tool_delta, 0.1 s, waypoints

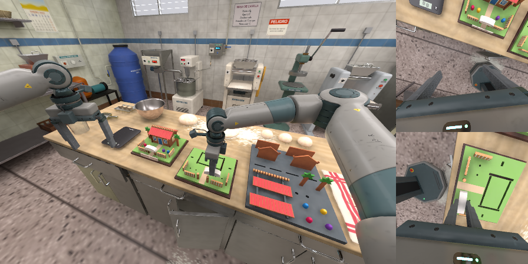R 67 484 387, 1 100 -1, 29 0 96, 22. L -409 342 397, 0 100 0, 100 0 9, 128. Base. Camera 594, 0 58 82, 100 0 0

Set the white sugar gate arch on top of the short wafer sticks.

R540495508500501509495 L500500500500500500500 B501500501
